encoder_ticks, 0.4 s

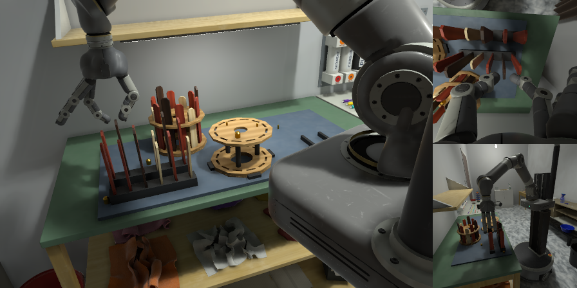R joints -19 41 4 77 -21 72 -71, 666 249 229, 1 3 -100, 27 96 3, 20, tips 0 -22 176, 30 125 157, 0 20 178, -30 125 157. Torso joints 782. Base. Camera -137 426 521, 76 -46 -46, -55 -84 -6
1828,2514,2092,2925,1806,2864,1237,20,0,-22,176,30,125,157,0,20,178,-30,125,157,782,0,0,2048

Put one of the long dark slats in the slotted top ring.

1829,2526,2093,2930,1811,2843,1245,8,0,-16,176,30,124,157,0,14,178,-30,125,157,782,0,0,2048
